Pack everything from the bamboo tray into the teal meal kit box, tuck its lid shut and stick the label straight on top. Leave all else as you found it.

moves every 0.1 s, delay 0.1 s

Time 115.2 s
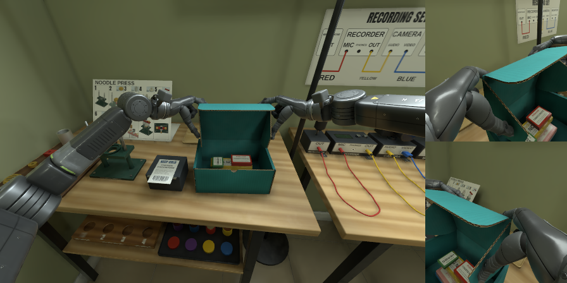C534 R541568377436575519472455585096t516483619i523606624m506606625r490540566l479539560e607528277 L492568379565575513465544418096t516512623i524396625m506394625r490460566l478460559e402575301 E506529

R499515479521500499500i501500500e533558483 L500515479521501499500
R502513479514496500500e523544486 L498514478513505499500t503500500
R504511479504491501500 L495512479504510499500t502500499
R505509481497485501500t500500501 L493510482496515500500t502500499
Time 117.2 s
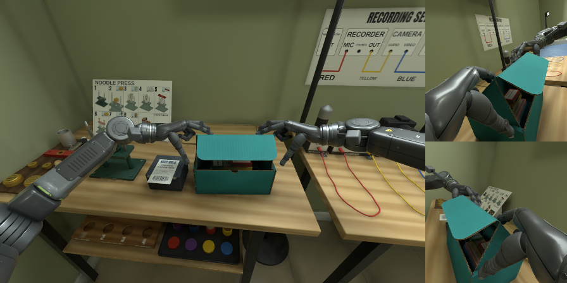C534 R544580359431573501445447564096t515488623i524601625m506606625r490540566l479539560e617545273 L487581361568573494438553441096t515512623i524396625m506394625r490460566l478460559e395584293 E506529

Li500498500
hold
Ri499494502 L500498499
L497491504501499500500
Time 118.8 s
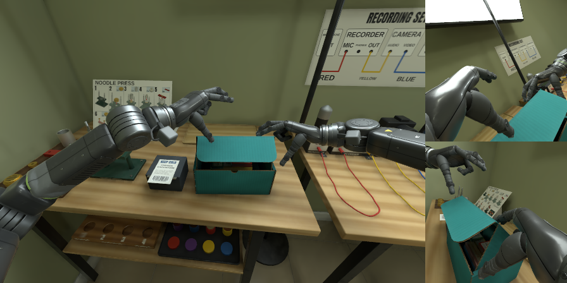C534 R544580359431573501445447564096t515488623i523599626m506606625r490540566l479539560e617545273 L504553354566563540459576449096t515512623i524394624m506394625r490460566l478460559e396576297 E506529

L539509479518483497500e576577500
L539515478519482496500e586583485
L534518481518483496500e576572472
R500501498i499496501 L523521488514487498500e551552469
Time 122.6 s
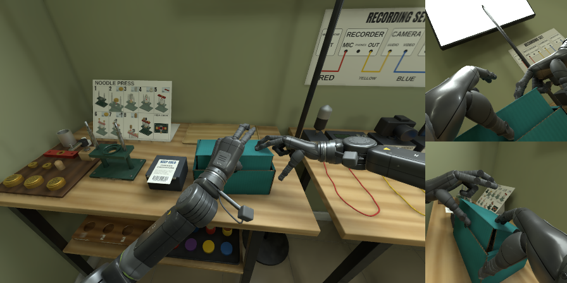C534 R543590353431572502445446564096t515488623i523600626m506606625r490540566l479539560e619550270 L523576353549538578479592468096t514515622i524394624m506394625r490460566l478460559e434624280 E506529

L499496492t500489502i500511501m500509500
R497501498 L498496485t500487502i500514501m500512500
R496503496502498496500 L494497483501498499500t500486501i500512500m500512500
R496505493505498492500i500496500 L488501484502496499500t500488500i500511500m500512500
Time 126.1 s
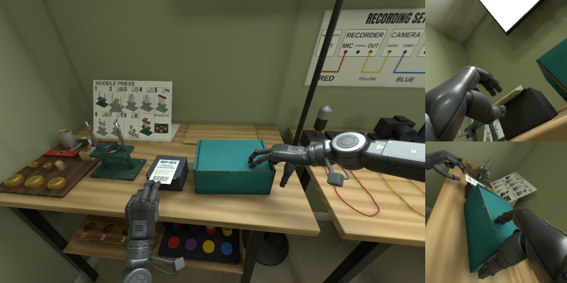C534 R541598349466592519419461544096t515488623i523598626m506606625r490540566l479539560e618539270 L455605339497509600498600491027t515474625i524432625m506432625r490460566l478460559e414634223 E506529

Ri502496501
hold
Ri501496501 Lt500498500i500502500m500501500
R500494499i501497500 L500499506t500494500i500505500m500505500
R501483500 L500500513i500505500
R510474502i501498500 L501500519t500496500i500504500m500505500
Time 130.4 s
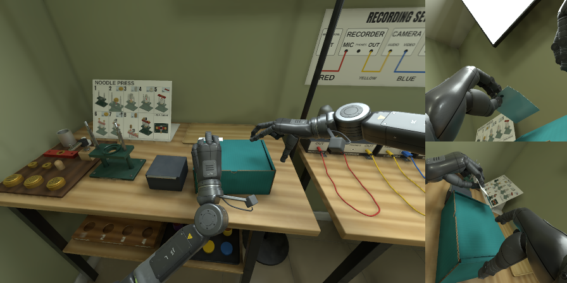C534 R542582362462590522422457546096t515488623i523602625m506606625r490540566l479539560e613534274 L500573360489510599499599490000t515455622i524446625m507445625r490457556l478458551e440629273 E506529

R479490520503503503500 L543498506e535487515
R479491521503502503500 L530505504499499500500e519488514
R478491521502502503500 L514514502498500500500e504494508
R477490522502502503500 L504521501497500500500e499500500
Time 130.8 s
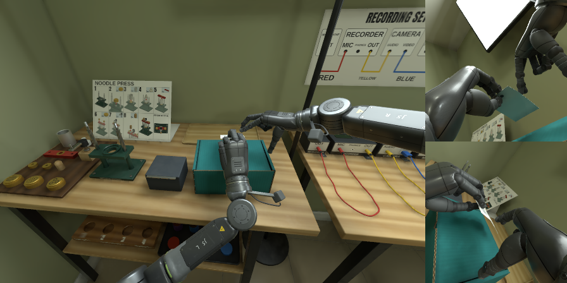C534 R534579371460588526426452547096t515488623i523602625m506606625r490540566l479539560e606535280 L515574362487510599499599490000t515455622i524446625m507445625r490457556l478458551e454624280 E506529

R478490521502503503500 L499523498493501500500
R479490520502503503500 L499521494490500500500
R480490520503503503500 L499516492486500500500e503506491
R479491520503502503500 L499514492483500500500e502501498
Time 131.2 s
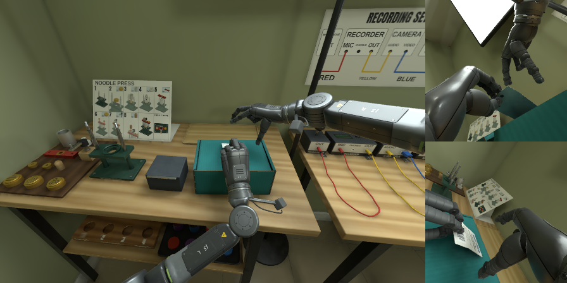C534 R526576379457586529429448548096t515488623i523602625m506606625r490540566l479539560e599536286 L516583361488520597499598480000t515455622i524446625m507445625r490457556l478458551e454626278 E506529

R480492520502502503500 L499511494482500500500e500497505
R482492517502502502500 L499510495482500500500e500494509
R488494511501502502500 L499508496485500501500e500494509
R494496505501501501500 L499504497490500500500e499494508
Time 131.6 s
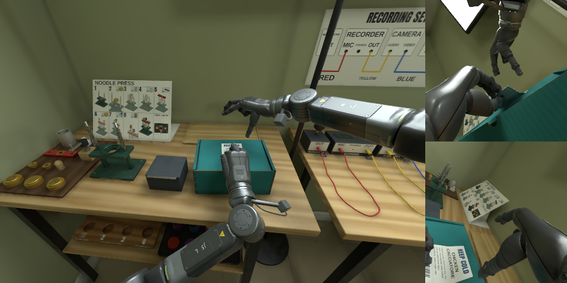C534 R519573387455583532432445548096t515488623i523602625m506606625r490540566l479539560e591538292 L516589359488542590499591458000t515455622i524446625m507445625r490457556l478458551e454625278 E506529

L499501497494500500500e499496505
R499499498
L499499498
hold
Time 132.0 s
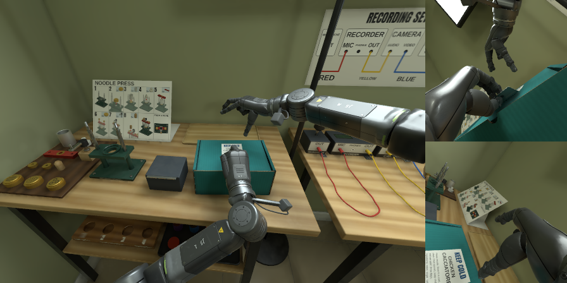C534 R519573388454583532433444549096t515488623i523602625m506606625r490540566l479539560e590539292 L516590359488548587499587451000t516456623i524445625m507445625r490457556l478458551e454624280 E506529

hold
R488506497 Lt502485494i497511496
R477513496
R469519494
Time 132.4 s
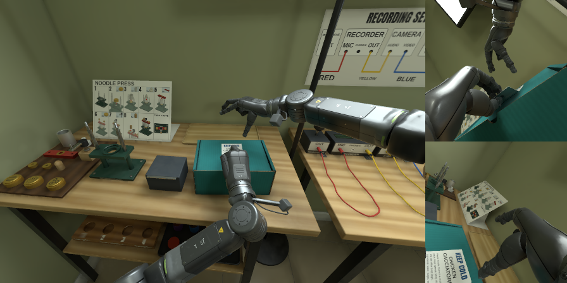C534 R516574387454583533433444549096t515488623i523602625m506606625r490540566l479539560e589539293 L516590359488548587499587451000t515456623i524446625m506445625r490457556l478458551e454624280 E506529

R473518495
R480515495
R490511497
R496509498
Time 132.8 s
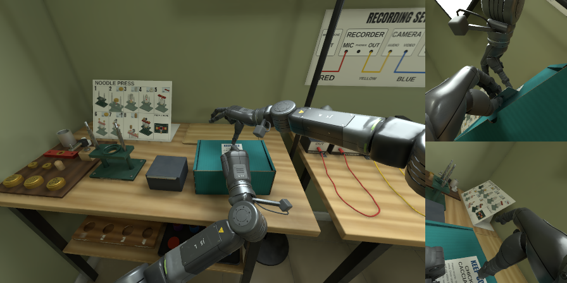C534 R508581386455583533433444549096t515488623i523602625m506606625r490540566l479539560e586542295 L516590359488548587499587451000t516456623i524446625m506446625r490457556l478458551e454624280 E506529

R498508499
R499507499
R499507499
R499507499
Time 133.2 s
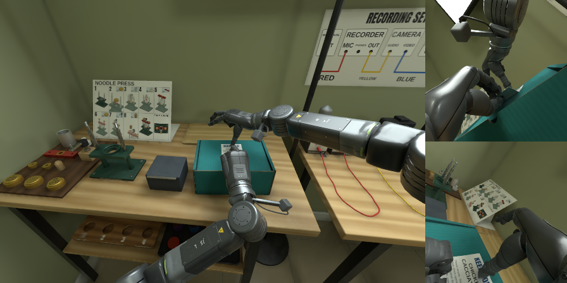C534 R507584386454583533433444549096t515488623i523602625m506606625r490540566l479539560e586544295 L516590359488548587499587451000t516456623i524446625m506446625r490457556l478458551e454624280 E506529

hold
hold
Lt502488495i498508497m499507497
Rt499498499 L499496499t501496499i499503499m500502499
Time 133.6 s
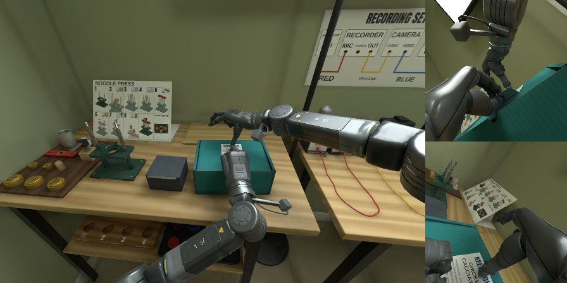C534 R507584386455583532433445549096t516489623i523602625m506606625r490540566l479539560e585544296 L516591359488548587499587451000t516456623i524446625m506446625r490457556l478458551e454624281 E506529

L499495500t500501500i500499500m500499500
L499494501t500501500i500499500m500499500
Rt499498499 L499495501t500501500i500498500m500498500
L499495501t500501500i500497500m500497500
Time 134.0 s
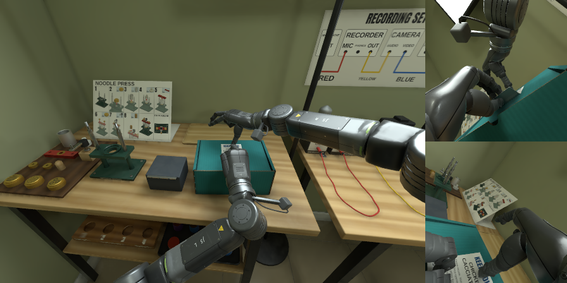C534 R507584386455584532432445549096t515489623i523602625m506606625r490540566l479539560e585543296 L516589360488548587499587451000t516459624i524445625m506445625r490457556l478458551e454623281 E506529

Rt499498499 L499495501t499506500i500494500m500494500r500501501l500501501
L499496500t499510500i500493500m500494500r500501502l500500503
L499497498t499511500r500502506l500501504
Rt499498499 L499498497t499509500m500498500r500501504l501502506
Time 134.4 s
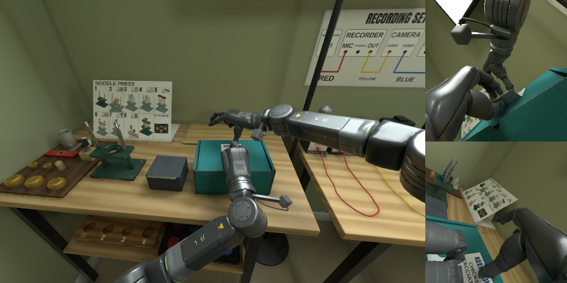C534 R507584387456584532432445549096t515488623i523602625m506606625r490540566l479539560e585543296 L516588360488548587499587451011t516465624i524439625m506439625r490458557l478458552e455623282 E506529

L500497497r500503504
Rt499499500 L500497497r500502504l500500502
Rt499501501 L500497496l500500502
Rt499503501 L500497495t499500499
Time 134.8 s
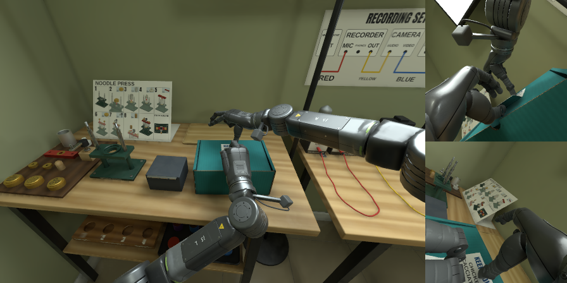C534 R507584386456584532432445549096t515488622i523603625m506606625r490540566l479539560e585543296 L516588359487548587499587451022t515474624i524437625m506437625r490461564l478460558e455623282 E506529

L500497495t499498499r500499501l501501502
Rt499503500 L500496494t498497500r500499501e499499503
R498506499t499503500 L500496494r500499501e497497506
Rt499503500 L500495493t499496500e496495508
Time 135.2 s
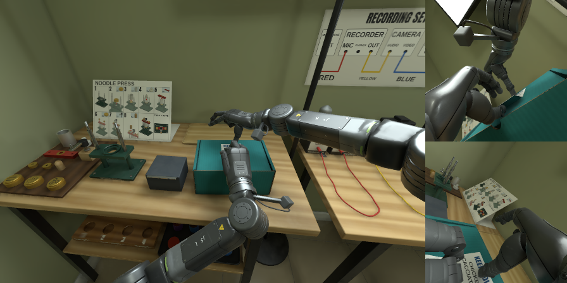C534 R508584386456584532432445549096t516489623i523603625m506606625r490540566l479539560e585543296 L516587358487548587499587451022t515474625i524437625m506437625r490460565l479461560e455623282 E506529

L500495493t499495499e496494507
Rt498502501 L500495493t499495499
Rt498501500 L500495493t499495499
hold
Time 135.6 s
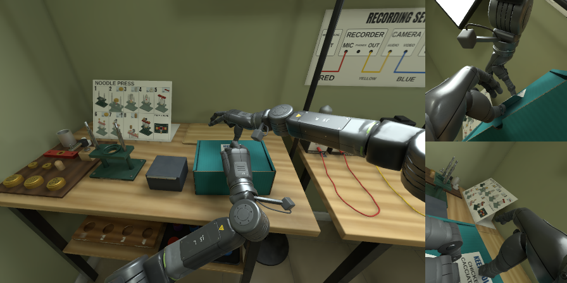C534 R508584386456584532432445549096t516491623i523603625m506606625r490540566l479539560e586543295 L516587357487548587499587451020t515472625i524437625m506437625r490460566l479461560e453621284 E506529

Rt498501500 Lt499495498
hold
Lt500495498
Rt498500500
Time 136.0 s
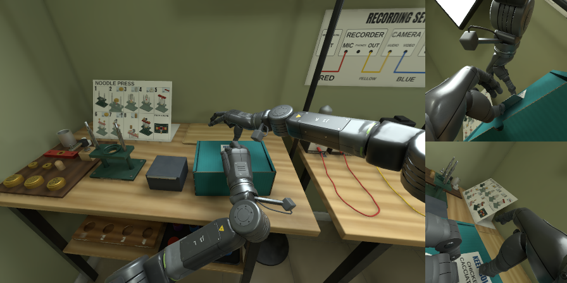C534 R507584386455583532433445549096t516493623i523603625m506606625r490540566l479539560e586544296 L516586357487548587499587451018t514470624i524437625m506437625r490460566l479461560e453621284 E506529

Lt500496499
L500497497
L500497496
L500497496
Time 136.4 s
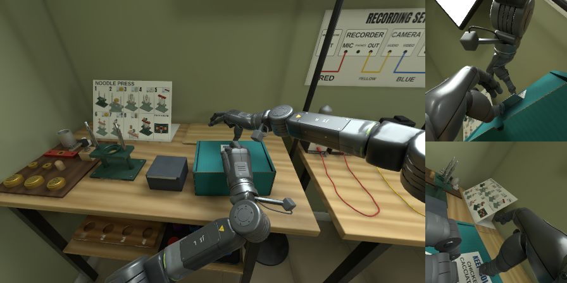C534 R507584386455583532433445549096t516494623i523603625m506606625r490540566l479539560e586544296 L516586356487548587499587451017t514469624i524437625m506437625r490460566l479461560e454621284 E506529

L500497496
Rt497499500 L500497496t501497500
Lt501501501
Lt500503501
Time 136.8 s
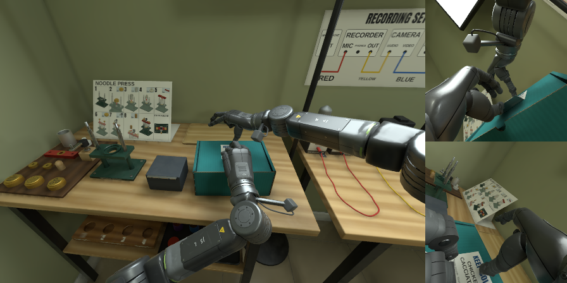C534 R507584386455583532433445549096t516494624i523603625m506606625r490540566l479539560e586544296 L516585355488548587499587451014t515466624i524437625m506437625r490460566l479461560e454621284 E506529

hold
L499499500t500502500
hold
Rt498498499
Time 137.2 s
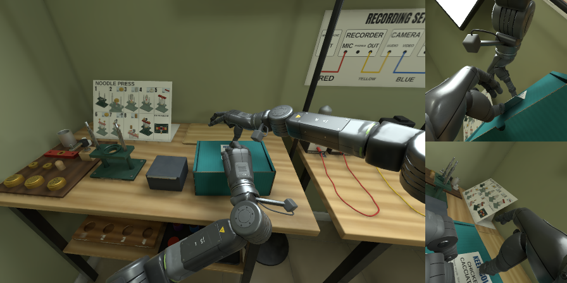C534 R507584386455583532433445549096t516494624i523604625m506606625r490540566l479539560e586544296 L517586356488548587499587451017t515469624i524437625m506437625r490460566l479461560e454621284 E506529

L499498500
hold
Rt498499500
hold
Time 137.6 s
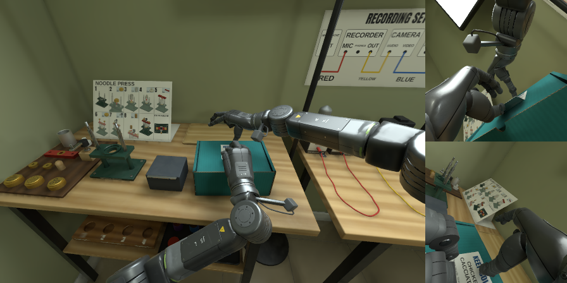C534 R507584386455583532433445549096t516494623i523604625m506606625r490540566l479539560e586544296 L517585356488548587499587451018t515470624i524437625m506437625r490460566l479461560e454621284 E506529

hold
hold
L490497494t500504500i500496500m500495500
L481494489t500510500i500490500m500490500
Rt498498499 L474490484t500514500i500486500m500485500
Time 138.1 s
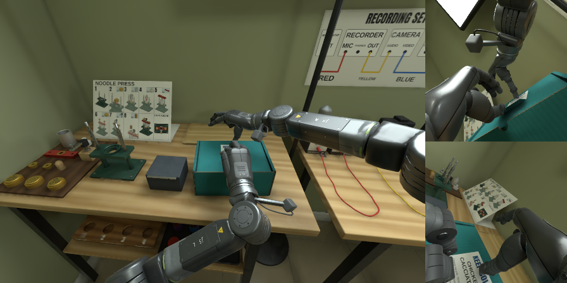C534 R507584386455583532433445549096t516494624i523604625m506606625r490540566l479539560e585544296 L515585354488548587499587451022t515472624i524434625m506434625r490460566l479461560e453621284 E506529

L472487482t500517500i500483500m500484500
L468481478t500518500i500483500m500483500e480503499
Rt498499500 L465478474t500518500i500483500m500483500e480502500
L465476473t500518500i500483500m500483500e482501500
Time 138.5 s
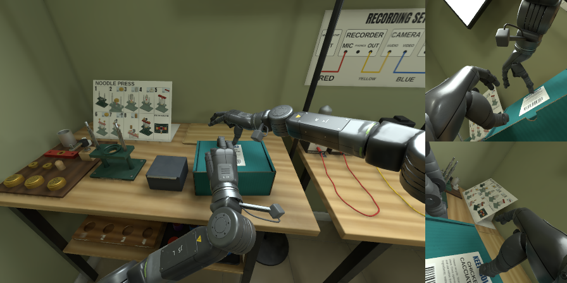C534 R507584386455583532433445549096t516494623i523604625m506606625r490540566l479539560e586544296 L506581348488548587499587451059t515490624i524416626m506416625r490460566l479461560e447624282 E506529

L468478475t500517499i500485499m500483500
L474482481i500490498
L482487486
L490493493
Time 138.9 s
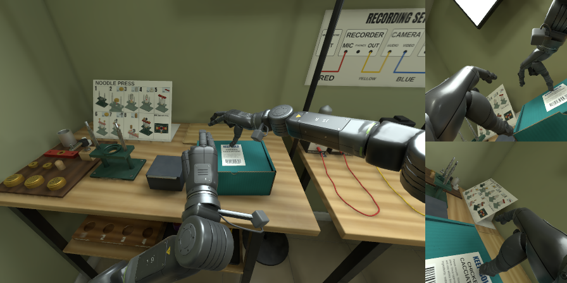C534 R507584386455583532433445549096t515494624i523604625m506606625r490540566l479539560e586544296 L493572338488548587499587451096t515511623i524396625m507394625r490460566l479461560e441624282 E506529

L496496497i500497499
hold
hold
hold
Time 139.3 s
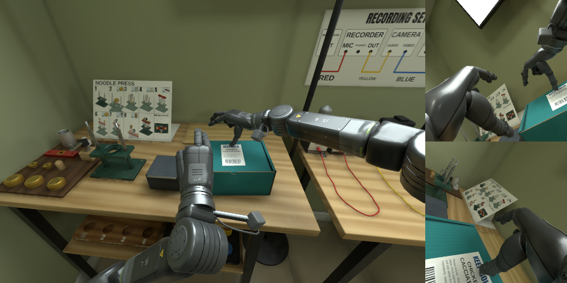C534 R507584386455583532433445549096t516494624i523604625m506606625r490540566l479539560e586544296 L491570337488548587499587451096t515512623i524396625m507394625r490460566l479461560e440624282 E506529

hold
hold
L500500500
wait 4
R499504495
R499503486t499499499
R499502477
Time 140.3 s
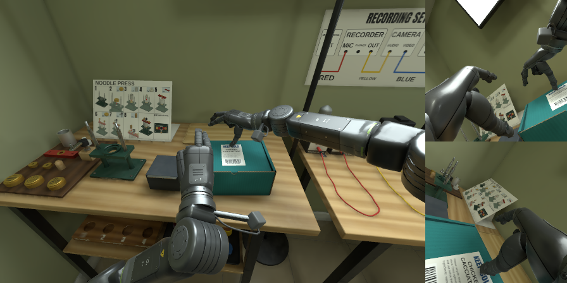C534 R508584385455583532433445549094t513495624i523604625m506606625r490540566l479539560e586544296 L491571337488548587499587451096t515512623i524395625m507394625r490460566l479461560e440624282 E506529

R499501471t503496500
R499501469t504495500
R499501469t504496500
R499502470
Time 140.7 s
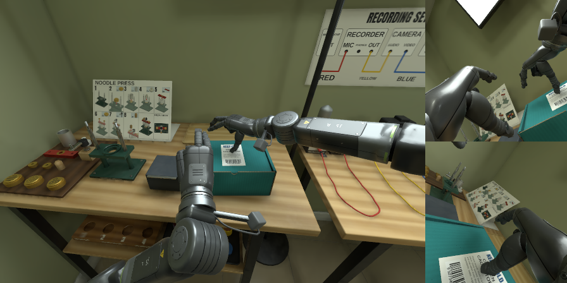C534 R507584377455583533433444549094t513496624i523604625m506606625r490540566l479539560e593541291 L491571337488548587499587451096t515512623i524395625m507394625r490460566l479461560e440624282 E506529

R499502471t503497499
R494502475t503497499
R484501483
R480500499t502498500
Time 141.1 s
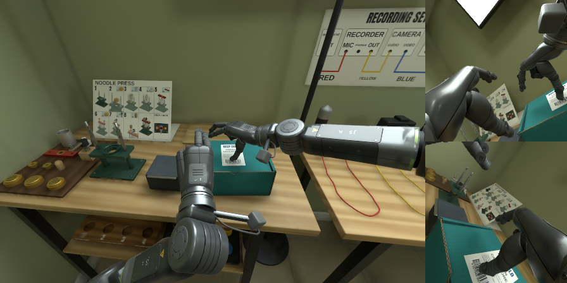C534 R506585366455583533433444548095t516495623i523604625m506606625r490540566l479539560e598538288 L491571337488548587499587451096t515512623i524395625m507394625r490460566l479461560e440624282 E506529

R484500517
R492500531
R497500537t499500500
R500500539t497499500
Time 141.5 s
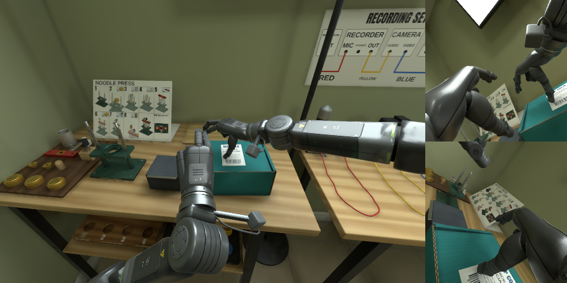C534 R501584372455583532433444549096t520493624i523604625m506606625r490540566l479539560e593538291 L491571337488548587499587451096t515512623i524395625m507394625r490460566l479461560e440624282 E506529

R501500539
R508500532t495499499
R520501521
R530501506t494499499
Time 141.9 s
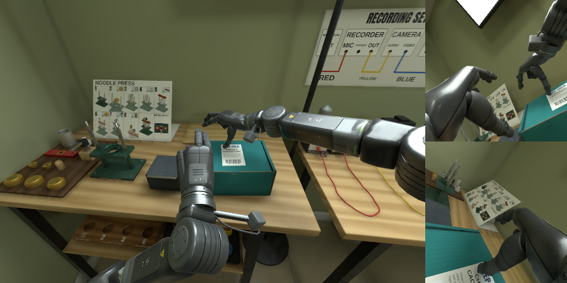C534 R503584386455583532433445549096t518494624i523604625m506606625r490540566l479539560e584543296 L491571337488548587499587451096t515512623i524395625m507394625r490460566l479461560e441624282 E506529

R532501492
R524502479
R513502469
R504502463
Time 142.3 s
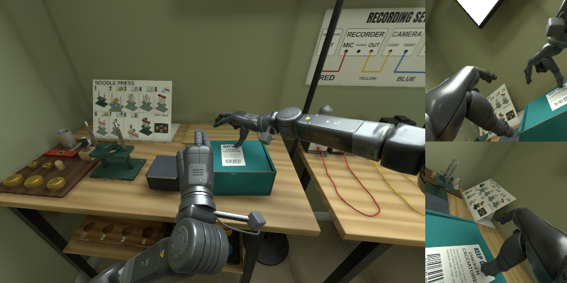C534 R512584382455583533433444549093t513497623i523604625m506606625r490540566l479539560e591543293 L491571337488548587499587451096t515512623i524395625m507394625r490460566l479461560e440624282 E506529

R500502461t501495499
R499502463t502496500
R500502467t503496500
R500502476t504496500
